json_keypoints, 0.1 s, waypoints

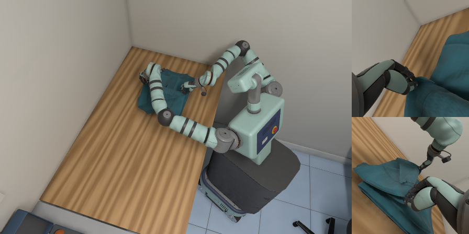R 522 89 911, 13 6 -99, 88 46 14, 0, tips 13 36 102, 16 49 105, 3 49 104. L 752 210 911, -5 0 -100, -100 -5 5, 1, tips 15 -34 103, 19 -46 105, 4 -48 104. Base. Camera -54 848 2061, 36 -43 -83, -71 -70 5
{"right": {"points": [507.0, 81.5, 1030.2, 513.2, 84.4, 909.9, 530.8, 93.6, 912.7], "thumb": [12.6, 36.5, 102.2], "index": [16.4, 48.9, 104.6], "middle": [3.0, 49.1, 103.8]}, "left": {"points": [758.2, 210.3, 1031.3, 742.0, 209.8, 911.9, 762.8, 210.8, 910.9], "thumb": [14.7, -33.7, 103.0], "index": [19.0, -46.4, 104.6], "middle": [4.1, -48.1, 104.1]}, "base": [0.0, 0.0, 0.000]}

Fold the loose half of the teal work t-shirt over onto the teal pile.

{"right": {"points": [510.4, 74.1, 1025.5, 516.5, 76.8, 905.3, 534.1, 86.0, 908.1], "thumb": [14.4, 48.9, 96.7], "index": [16.8, 38.6, 100.6], "middle": [3.5, 46.5, 102.7]}, "left": {"points": [761.7, 202.8, 1027.3, 746.2, 202.3, 907.9, 766.2, 203.3, 907.0], "thumb": [15.0, -48.1, 96.4], "index": [17.1, -34.6, 99.4], "middle": [3.8, -44.4, 102.3]}, "base": [0.0, -0.1, 0.000]}
